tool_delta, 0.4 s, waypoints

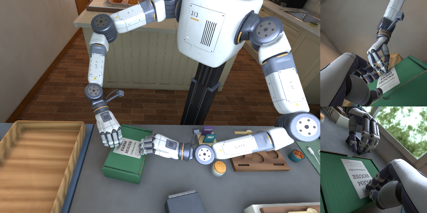R -126 603 382, 21 92 -32, 52 -38 -77, 0, tips 14 46 120, 23 51 126, 4 49 124, -13 51 122, -28 53 109. L -6 580 349, -68 72 14, 70 69 -17, 19, tips 15 -29 124, 21 -63 126, 4 -63 125, -13 -64 122, -28 -66 110. Base. Camera 696, 6 70 71, 100 -8 0

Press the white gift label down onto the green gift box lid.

R500496505501501500500t499497501i500501500m500502502r500499500l501500500 L478552499487499498499t500499500i500500500m500500500r500500499l500500500 B500500500
